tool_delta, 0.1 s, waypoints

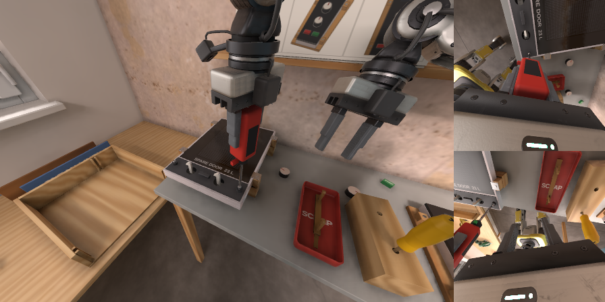R 220 194 238, -29 92 -25, 95 26 -17, 49. L 34 167 245, 0 100 1, 76 0 64, 42. Base. Head 0 40. Camera 427, 0 64 76, 100 0 0

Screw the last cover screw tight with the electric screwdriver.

R500500500500500500500 L500500503500500500490 B500500500 E499498
